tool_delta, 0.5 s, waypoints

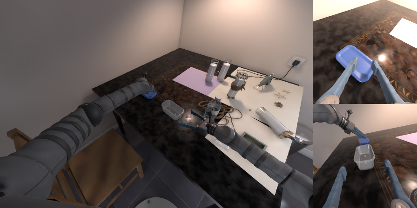R 193 607 484, -63 31 71, 75 0 66, 124. L -52 594 759, 14 67 73, 98 0 -19, 45. Camera 1429, 0 71 71, 100 0 0

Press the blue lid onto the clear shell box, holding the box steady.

R500500500 L475499531500500500500
